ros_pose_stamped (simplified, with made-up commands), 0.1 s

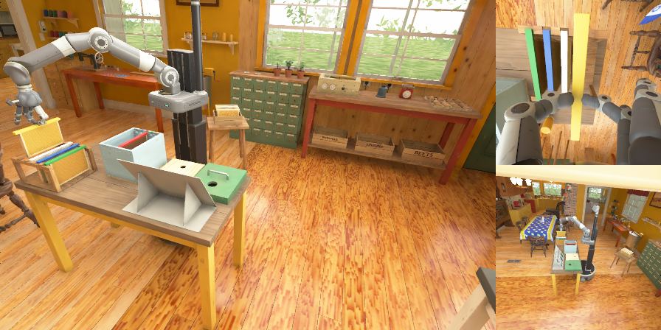R 697 -308 304, 1 -1 -100, 23 -97 1, 12, tips 0 -20 159, 30 108 170, 0 15 161, -30 95 176. Base. Camera 1236 1311 844, -75 -44 -49, -53 85 4
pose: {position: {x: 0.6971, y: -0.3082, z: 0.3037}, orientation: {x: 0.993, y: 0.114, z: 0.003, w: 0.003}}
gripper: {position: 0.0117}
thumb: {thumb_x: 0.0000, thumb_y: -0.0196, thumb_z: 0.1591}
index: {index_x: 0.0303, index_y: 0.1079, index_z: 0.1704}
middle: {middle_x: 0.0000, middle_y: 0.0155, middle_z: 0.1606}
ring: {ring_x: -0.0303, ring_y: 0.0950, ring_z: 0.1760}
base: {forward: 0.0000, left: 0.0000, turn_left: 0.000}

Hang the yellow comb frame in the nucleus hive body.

pose: {position: {x: 0.6659, y: -0.2729, z: 0.3413}, orientation: {x: 0.993, y: 0.114, z: 0.001, w: 0.002}}
gripper: {position: 0.0000}
thumb: {thumb_x: 0.0000, thumb_y: -0.0100, thumb_z: 0.1535}
index: {index_x: 0.0303, index_y: 0.1082, index_z: 0.1703}
middle: {middle_x: 0.0000, middle_y: 0.0020, middle_z: 0.1527}
ring: {ring_x: -0.0303, ring_y: 0.0947, ring_z: 0.1761}
